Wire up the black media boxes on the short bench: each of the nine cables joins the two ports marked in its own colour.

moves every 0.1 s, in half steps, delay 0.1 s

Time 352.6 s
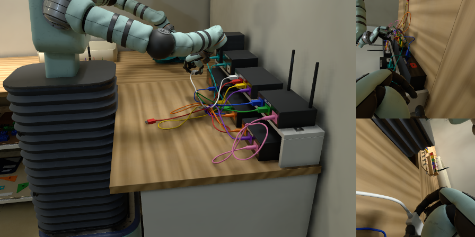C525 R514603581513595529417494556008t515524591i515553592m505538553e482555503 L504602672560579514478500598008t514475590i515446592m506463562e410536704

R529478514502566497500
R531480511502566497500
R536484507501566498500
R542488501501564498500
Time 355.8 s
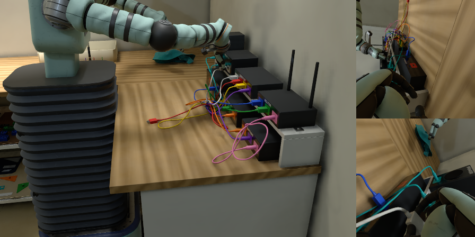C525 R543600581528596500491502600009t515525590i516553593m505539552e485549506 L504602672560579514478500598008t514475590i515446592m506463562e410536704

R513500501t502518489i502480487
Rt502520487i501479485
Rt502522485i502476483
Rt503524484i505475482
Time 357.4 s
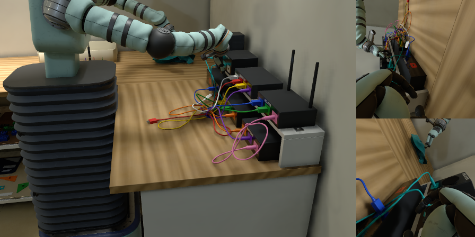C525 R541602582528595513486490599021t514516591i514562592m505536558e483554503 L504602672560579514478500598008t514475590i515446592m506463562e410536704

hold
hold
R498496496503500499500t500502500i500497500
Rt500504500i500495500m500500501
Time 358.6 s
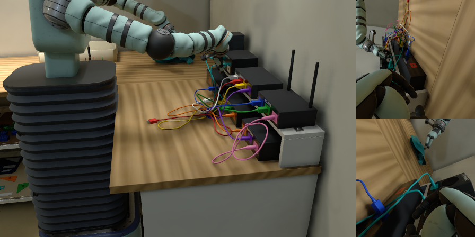C525 R541602582527595514486490598005t515525591i515549592m505536562e482555502 L504602672560579514478500598008t514475590i515446592m506463562e410536704

Rt500503500i501495499
Rt500503500i501496499
Rt500504500
Rt500504500i500498500
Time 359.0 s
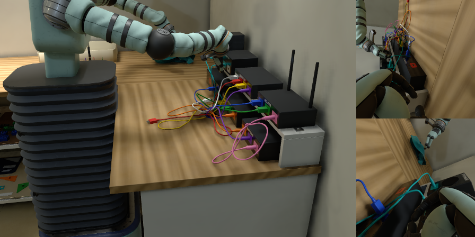C525 R541602582527595514486490598000t515529591i516543591m505536562e482555502 L504602672560579514478500598008t514475590i515446592m506463562e410536704

Rt500505500
Rt500505500
Rt500505500
Rt501502498i501497498m500500499
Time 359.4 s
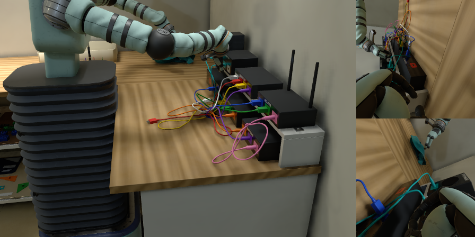C525 R541602582527595514486490598000t514533591i516543592m505536562e482555502 L504602672560579514478500598008t514475590i515446592m506463562e410536704

Rt501502498m500500498
R498496499m500500497
R502496497m500500497
R506494494
R509494497m500500498
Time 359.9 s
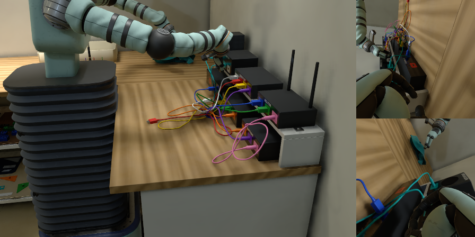C525 R541601582527595514486490598000t515534591i517542592m505536559e483554503 L504602672560579514478500598008t514475590i515446592m506463562e410536704

R509496497
R504498498
hold
R491496499i500498499
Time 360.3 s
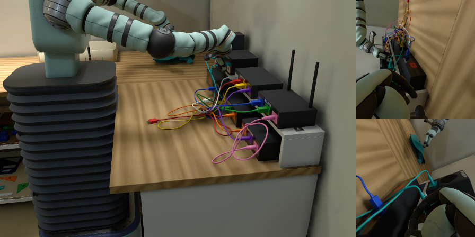C525 R543601581527595514486490598000t515534591i517542592m505536558e483554505 L504602672560579514478500598008t514475590i515446592m506463562e410536704

R487496499
Rt500502499
hold
hold
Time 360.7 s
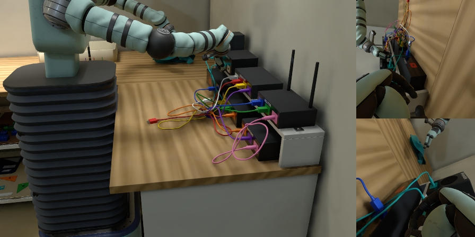C525 R542601581527595514486490598000t515533591i516542592m505536558e483554503 L504602672560579514478500598008t514475590i515446592m506463562e410536704

R500496500t500501499
R502496501
R503498499
R502498497i500499499
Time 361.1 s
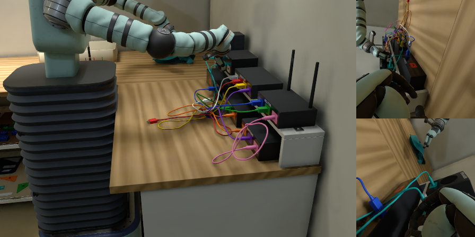C525 R543601582527595514486490598000t514533591i516542592m505536558e483554504 L504602672560579514478500598008t514475590i515446592m506463562e410536704

hold
hold
R494496498
R488496500
hold
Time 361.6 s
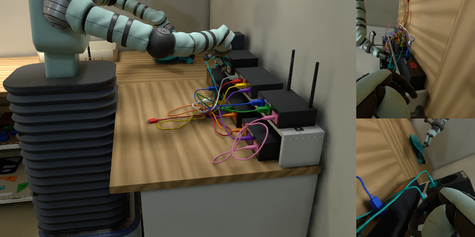C525 R543601582527595514486490598000t514533590i516543591m505536558e483554504 L504602672560579514478500598008t514475590i515446592m506463562e410536704

hold
hold
Ri500500499
Rt500497500i499505500m500500502
Rt500493500i499510500m500501503
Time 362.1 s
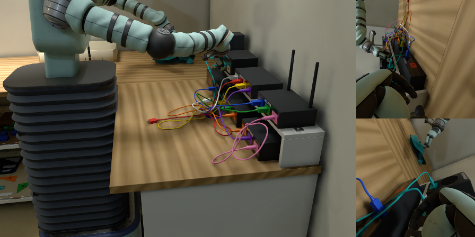C525 R542601582527595514486490598000t514533590i516543591m505536558e483554504 L504602672560579514478500598008t514475590i515446592m506463562e410536704

Rt500492500i498511501m500501503
Rm500500502
Rm500500502
Ri500501500
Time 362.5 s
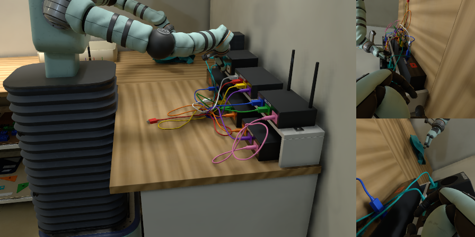C525 R542601582527595514486490598008t514525590i515554592m505537561e483554504 L504602672560579514478500598008t514475590i515446592m506463562e410536704

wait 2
Ri500499500
R486484496
R468462494
R443462485500494500500
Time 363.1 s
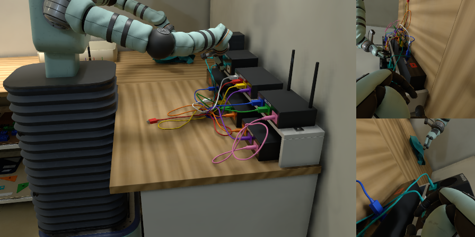C525 R540599582528595514486490598008t514525590i515554592m505537562e483554502 L504602672560579514478500598008t514475590i515446592m506463562e410536704

R417488473500486500500
R418526461502474501500e475520443
R443566452501462503500
R469590459499464502500
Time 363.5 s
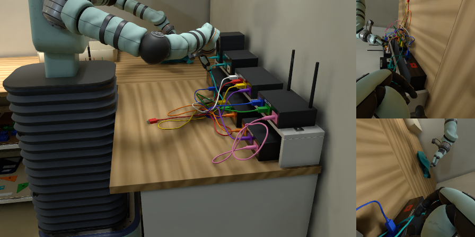C525 R525600575526595518472490595008t514525590i515554592m505537562e479554489 L504602672560579514478500598008t514475590i515446592m506463562e410536704

R486594477500478500500
R493580488500490500500
R496558495
R497534498
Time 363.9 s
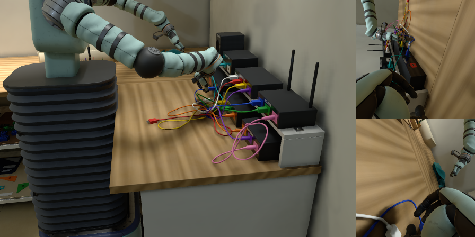C525 R522620571522595521458490590008t514525590i515554592m505537562e475565490 L504602672560579514478500598008t514475590i515446592m506463562e410536704

R497512498
hold
hold
hold
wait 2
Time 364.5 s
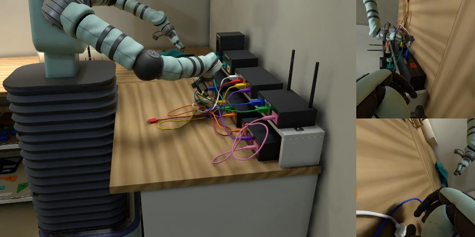C525 R522623571522595521458490590008t514525590i515554592m505537562e474568492 L504602672560579514478500598008t514475590i515446592m506463562e410536704

hold
R501514498
R501530498500502500500
R498530499
R498526499
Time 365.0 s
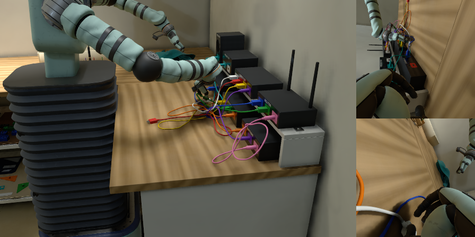C525 R522627571522595521459490591008t514525590i515554592m505537562e473569494 L504602672560579514478500598008t514475590i515446592m506463562e410536704

R498520499500500500500
R498512499
R498504499
hold
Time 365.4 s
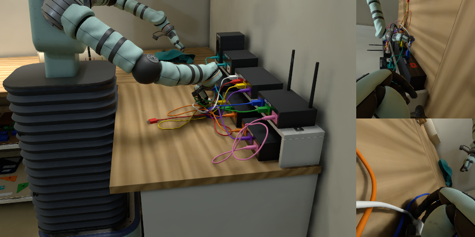C525 R523632571522595521459490591008t514525590i515554592m505537562e472572496 L504602672560579514478500598008t514475590i515446592m506463562e410536704

hold
Rt501502501i501497500
Rt501504501i501495500
Ri501495500
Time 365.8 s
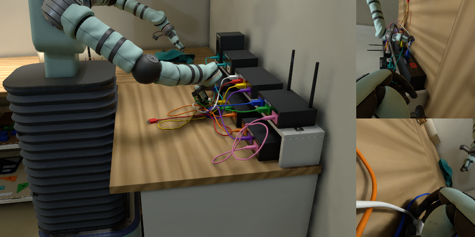C525 R523632571522595521459490591007t514525590i515553592m505537562e472572496 L504602672560579514478500598008t514475590i515446592m506463562e410536704

R497500498i500495500
Rt500502500i500495500
Ri500495500
Rt501503500i501495499
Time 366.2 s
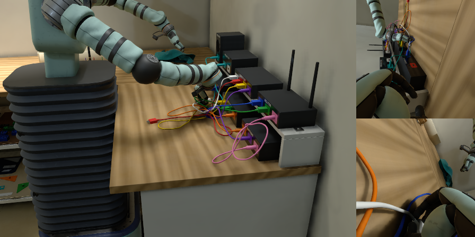C525 R523632571522595521459490591000t514529590i515547592m505537562e472572496 L504602672560579514478500598008t514475590i515446592m506463562e410536704

Rt500499500i500499500
Rt501505498i501494497m500500499
Rt501510495i502490494m500500497
Rt502514492i503487491
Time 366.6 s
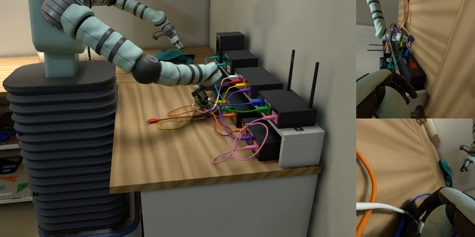C525 R522632571522595521459490591000t514530590i516544592m505537562e472572496 L504602672560579514478500598008t514475590i515446592m506463562e410536704

R498496499t502513493m500500497
R498490499m500500497
R498480499t501509496i502491495
R498472496t501505498i501494497m500500497
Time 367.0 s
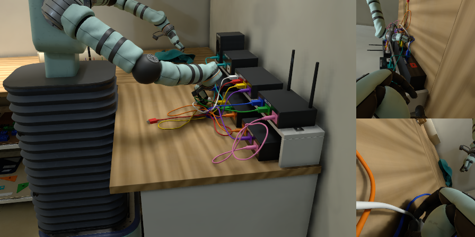C525 R523631571522595521459490591000t515531589i516544591m506537558e472572496 L504602672560579514478500598008t514475590i515446592m506463562e410536704

R498468496
R498466499m500500498
R498478499m500500498
hold
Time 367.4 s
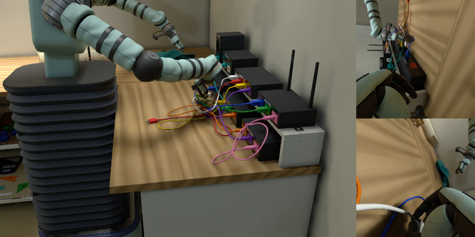C525 R523625571523595521459490591000t515530590i516544591m506537555e473569493 L504602672560579514478500598008t514475590i515446592m506463562e410536704

R498496499
Rm500501499
R498492499e506492502
R499464502e512478493
R499432509
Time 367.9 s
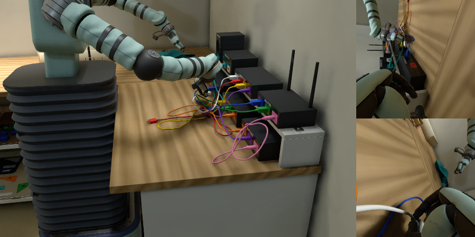C525 R523623571522595521459490591000t515530590i516544591m506538553e474568493 L504602672560579514478500598008t514475590i515446592m506463562e410536704

R503414533
R508408558502502501500
R516414565503512499500
R524428556503524499500
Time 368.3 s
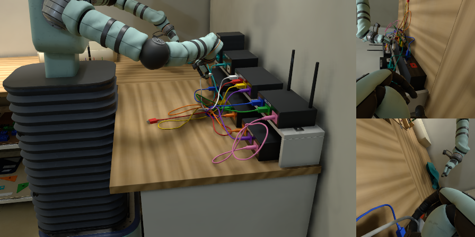C525 R524605580523595521461489592000t514530590i516544591m506538553e479560494 L504602672560579514478500598008t514475590i515446592m506463562e410536704

R534466514503538499500t501508497i501493496
R541502477501544498500t502509496i502492495
R542512472500532500500t501508496i501493496
R540508485500516500500t502509496i502492495
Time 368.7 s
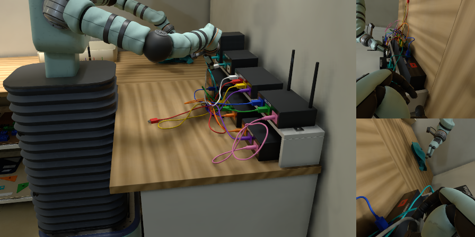C525 R533600582528595514487489599000t514530590i516543591m506538553e481554496 L504602672560579514478500598008t514475590i515446592m506463562e410536704

R524502496t501511495i501490494
Rt502512494i501489493
Rt502511495i502490494
Rt502507497i501494496m500500499
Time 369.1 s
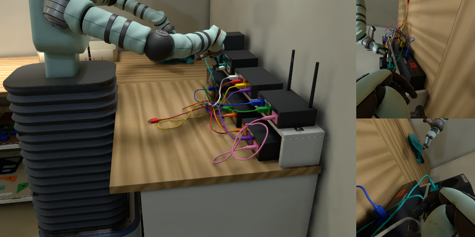C525 R537601582528595513491489599000t514530590i516543591m506538553e482555498 L504602672560579514478500598008t514475590i515446592m506463562e410536704

Ri501494497
hold
R498498499500502500500
R500498500500508504500
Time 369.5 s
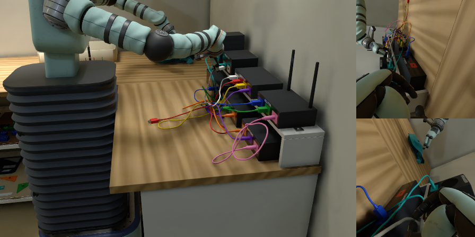C525 R537601581528595513491489599000t514530590i516543592m506538552e482555498 L504602672560579514478500598008t514475590i515446592m506463562e410536704

R501498498499512509500e507486507
R501498498497514512500
R502498497497516512500
R499498497498514511500
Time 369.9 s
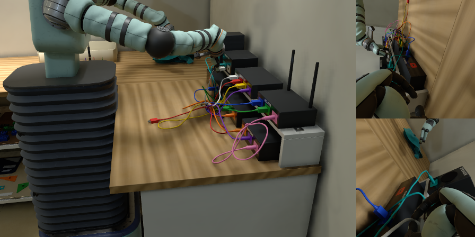C525 R537602581522597509501490600000t514530590i516543592m506538552e483552499 L504602672560579514478500598008t514475590i515446592m506463562e410536704

R498498499500508507500
R498496499501504503500
hold
hold
